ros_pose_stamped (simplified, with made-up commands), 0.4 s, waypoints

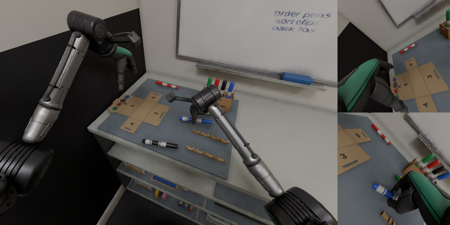R 567 -126 43, 0 0 -100, 98 -21 0, 4, tips 15 33 124, 16 60 125, 7 45 63, -10 42 56, -22 42 51. L 630 130 203, 1 0 -100, -97 23 -1, 96, tips 15 12 123, 21 -106 124, 4 -106 125, -13 -107 122, -28 -104 102. Base. Head -2 36. Camera 146 -3 490, 72 -3 -69, -3 -100 0
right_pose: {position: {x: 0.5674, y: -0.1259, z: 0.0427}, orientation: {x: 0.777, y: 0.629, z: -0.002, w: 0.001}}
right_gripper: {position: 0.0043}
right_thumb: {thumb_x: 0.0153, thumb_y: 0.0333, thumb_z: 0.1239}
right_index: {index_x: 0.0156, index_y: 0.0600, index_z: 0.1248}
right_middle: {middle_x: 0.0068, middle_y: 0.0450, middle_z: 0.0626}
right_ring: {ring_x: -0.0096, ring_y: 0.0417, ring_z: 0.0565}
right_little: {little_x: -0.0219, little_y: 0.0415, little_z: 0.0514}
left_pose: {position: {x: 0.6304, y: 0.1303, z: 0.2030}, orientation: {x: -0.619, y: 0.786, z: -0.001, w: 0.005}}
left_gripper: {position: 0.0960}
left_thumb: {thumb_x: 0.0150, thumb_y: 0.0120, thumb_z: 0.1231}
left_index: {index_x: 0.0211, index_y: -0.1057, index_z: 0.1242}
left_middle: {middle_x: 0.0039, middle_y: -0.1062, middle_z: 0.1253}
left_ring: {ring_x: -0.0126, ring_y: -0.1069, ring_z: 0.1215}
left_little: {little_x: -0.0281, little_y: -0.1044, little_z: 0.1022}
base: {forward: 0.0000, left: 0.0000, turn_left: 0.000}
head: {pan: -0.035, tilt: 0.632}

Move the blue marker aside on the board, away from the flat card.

right_pose: {position: {x: 0.4885, y: -0.1382, z: 0.0429}, orientation: {x: 0.831, y: 0.556, z: -0.003, w: -0.001}}
right_gripper: {position: 0.0000}
right_thumb: {thumb_x: 0.0171, thumb_y: 0.0468, thumb_z: 0.1199}
right_index: {index_x: 0.0178, index_y: 0.0475, index_z: 0.1204}
right_middle: {middle_x: 0.0068, middle_y: 0.0450, middle_z: 0.0624}
right_ring: {ring_x: -0.0106, ring_y: 0.0426, ring_z: 0.0556}
right_little: {little_x: -0.0213, little_y: 0.0408, little_z: 0.0519}
left_pose: {position: {x: 0.6300, y: 0.1303, z: 0.2032}, orientation: {x: -0.618, y: 0.786, z: -0.001, w: 0.004}}
base: {forward: 0.0000, left: 0.0001, turn_left: 0.000}
